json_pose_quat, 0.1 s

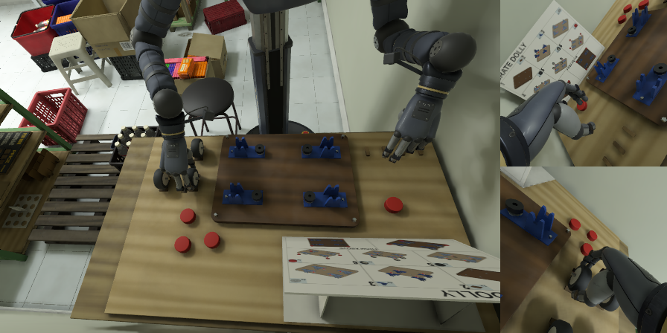R 396 -401 905, 0 0 -100, 95 -30 0, 55, tips 16 13 125, 23 83 125, 6 83 125, -10 40 60, -21 40 54. L 526 129 993, 0 0 -100, -73 69 0, 46, tips 16 -16 124, 24 -77 126, 6 -78 126, -10 -40 66, -21 -39 60. Camera 801 -253 1548, -51 4 -86, 25 96 -11
{"right": {"position": [0.396, -0.401, 0.905], "rotation": [0.000, 0.807, 0.590, 0.001], "gripper": 0.055, "thumb": [0.016, 0.013, 0.125], "index": [0.023, 0.083, 0.125], "middle": [0.006, 0.083, 0.125], "ring": [-0.010, 0.040, 0.060], "little": [-0.021, 0.040, 0.054]}, "left": {"position": [0.526, 0.129, 0.993], "rotation": [0.001, 0.396, -0.918, 0.001], "gripper": 0.046, "thumb": [0.016, -0.016, 0.124], "index": [0.024, -0.077, 0.126], "middle": [0.006, -0.078, 0.126], "ring": [-0.010, -0.040, 0.066], "little": [-0.021, -0.039, 0.060]}}

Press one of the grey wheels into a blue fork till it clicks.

{"right": {"position": [0.397, -0.397, 0.923], "rotation": [0.000, 0.804, 0.595, 0.001], "gripper": 0.040, "thumb": [0.022, 0.071, 0.098], "index": [0.021, 0.049, 0.117], "middle": [0.005, 0.052, 0.114], "ring": [-0.010, 0.040, 0.058], "little": [-0.021, 0.041, 0.053]}, "left": {"position": [0.526, 0.129, 0.994], "index": [0.025, -0.078, 0.125], "ring": [-0.010, -0.041, 0.066]}}
